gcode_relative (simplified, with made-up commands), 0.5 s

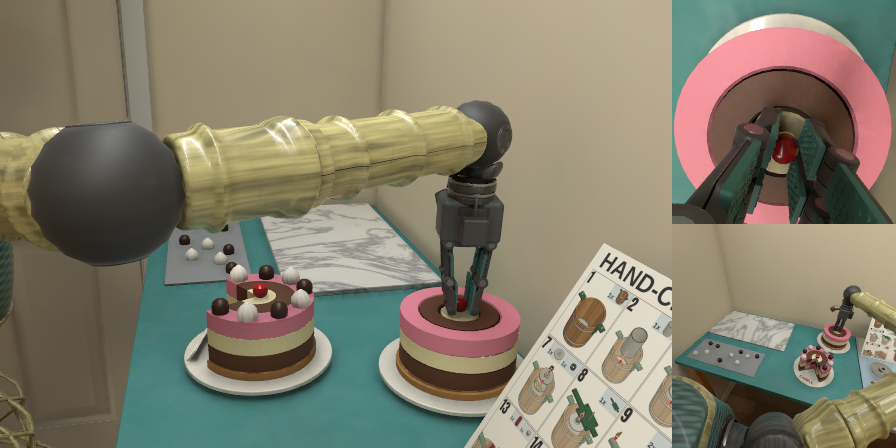R 692 -651 115, 0 1 -100, 82 -57 0, 18. Camera 105 -1199 481, 53 79 -32, 83 -55 2

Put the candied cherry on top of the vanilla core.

G91 G1 X-0.6 Y0.3 Z0.0 A0.0 B0.0 C0.0 S29.0
